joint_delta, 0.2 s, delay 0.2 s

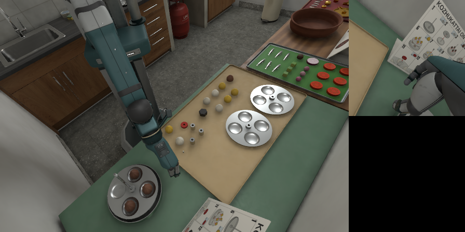R joints -13 51 91 0 -5, 687 161 112, 2 -5 -100, 96 30 0, 24, tips 15 20 124, 15 74 125, 7 43 74. Torso joints 731. Camera 931 201 705, -61 3 -79, 23 96 -14

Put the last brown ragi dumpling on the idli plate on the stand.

R408500519479537501t500500500i500499500m500500500
